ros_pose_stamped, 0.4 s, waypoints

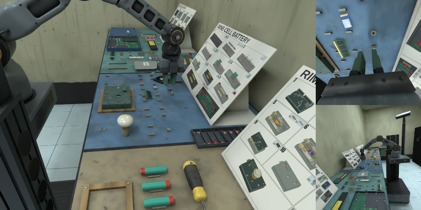R 183 -550 863, 0 0 -100, 10 -99 0, 20. Base. Camera -597 -371 1225, 85 -15 -51, -15 -99 4
pose: {position: {x: 0.1832, y: -0.5498, z: 0.8629}, orientation: {x: -0.999, y: -0.050, z: 0.001, w: 0.002}}
gripper: {position: 0.0200}
base: {forward: 0.0000, left: 0.0000, turn_left: 0.000}

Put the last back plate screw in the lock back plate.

pose: {position: {x: 0.1808, y: -0.5666, z: 0.8584}, orientation: {x: -0.991, y: -0.133, z: 0.001, w: 0.003}}
base: {forward: -0.0001, left: 0.0000, turn_left: 0.000}
